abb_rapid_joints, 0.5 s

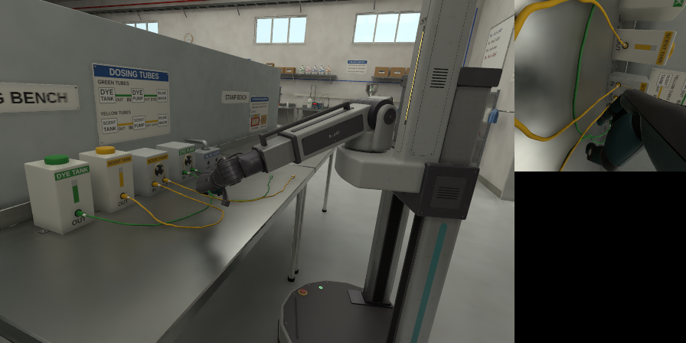R joints -31 71 86 -63 -75 34, 602 122 64, -8 -81 -59, 100 -6 -5, 15, tips 15 23 122, 15 71 123, 6 36 87, -9 32 78, -19 32 70. Torso joints 682. Base. Camera 358 1107 443, 8 -96 -27, -99 -10 6
MoveAbsJ [-31.4,71.3,85.9,-62.8,-75.1,34.4], vmax, fine, tool0;
g_MoveTo 15.4;
Set_thumb [14.8,23.2,122.2];
Set_index [15.4,71.2,122.9];
Set_middle [6.2,36.1,87.3];
Set_ring [-8.8,31.5,77.9];
Set_little [-18.6,32.2,70.1];
Set_torso [682.1];
Set_base [0.0,0.0,0.0];

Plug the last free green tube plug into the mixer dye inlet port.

MoveAbsJ [-31.3,71.3,85.3,-62.8,-75.0,34.4], vmax, fine, tool0;
g_MoveTo 15.3;
Set_thumb [15.0,23.1,122.2];
Set_index [15.2,71.0,122.9];
Set_middle [6.1,36.5,86.7];
Set_ring [-9.0,31.6,77.3];
Set_little [-18.0,32.5,70.1];
Set_base [-30.7,-68.4,0.0];
